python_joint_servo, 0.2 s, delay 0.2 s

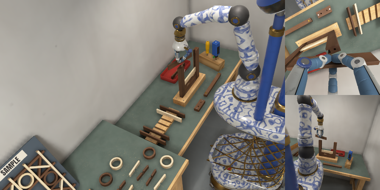R joints -29 9 -25 105 5 65 -34, 460 43 349, 3 1 -100, 81 58 3, 6, tips 0 -10 145, 8 1 143, -13 9 147. Torso joints 536. Base. Camera -239 1208 1395, 49 -53 -69, -82 -55 -15
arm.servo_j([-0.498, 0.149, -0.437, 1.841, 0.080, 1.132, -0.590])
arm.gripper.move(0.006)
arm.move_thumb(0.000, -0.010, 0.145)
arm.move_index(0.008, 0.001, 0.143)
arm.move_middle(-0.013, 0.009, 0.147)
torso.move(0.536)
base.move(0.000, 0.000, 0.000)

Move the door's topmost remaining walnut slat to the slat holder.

arm.servo_j([-0.669, 0.207, -0.469, 1.762, 0.144, 1.173, -0.161])
arm.gripper.move(0.000)
arm.move_thumb(0.000, -0.005, 0.142)
arm.move_index(0.001, 0.001, 0.140)
arm.move_middle(-0.002, 0.000, 0.141)
torso.move(0.537)
